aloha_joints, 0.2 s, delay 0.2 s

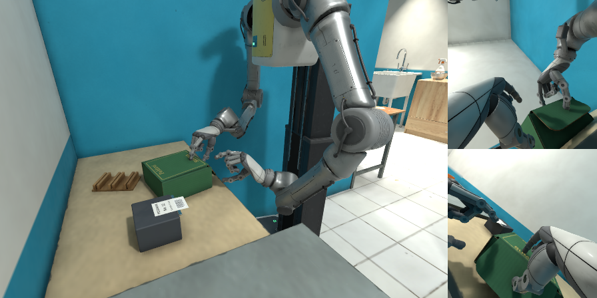R joints -7 17 -60 100 -50 -24 58, 385 76 82, 40 33 -86, 67 54 52, 35, tips 13 18 134, 15 91 135, 7 47 71, -11 45 63. L joints -7 40 -66 76 -129 -82 158, 313 174 81, 91 -32 -27, -26 8 -96, 50, tips 11 -6 134, 16 -96 135, 7 -47 80, -11 -43 71. Torso joints 892. Base. Camera 454 915 467, -18 -91 -38, -98 21 -2
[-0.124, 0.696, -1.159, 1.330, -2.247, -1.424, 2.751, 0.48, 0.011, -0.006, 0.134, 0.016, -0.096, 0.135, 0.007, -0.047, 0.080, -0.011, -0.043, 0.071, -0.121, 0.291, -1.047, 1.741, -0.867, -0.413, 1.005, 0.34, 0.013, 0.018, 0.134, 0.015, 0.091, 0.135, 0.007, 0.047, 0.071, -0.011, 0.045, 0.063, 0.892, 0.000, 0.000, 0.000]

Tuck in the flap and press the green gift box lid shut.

[-0.064, 0.667, -1.168, 1.256, -2.280, -1.435, 2.801, 0.48, 0.011, -0.006, 0.134, 0.016, -0.096, 0.135, 0.007, -0.047, 0.080, -0.011, -0.043, 0.070, -0.108, 0.293, -1.058, 1.732, -0.847, -0.430, 0.999, 0.32, 0.012, 0.018, 0.134, 0.016, 0.085, 0.135, 0.007, 0.047, 0.076, -0.011, 0.044, 0.067, 0.892, 0.000, 0.000, 0.000]
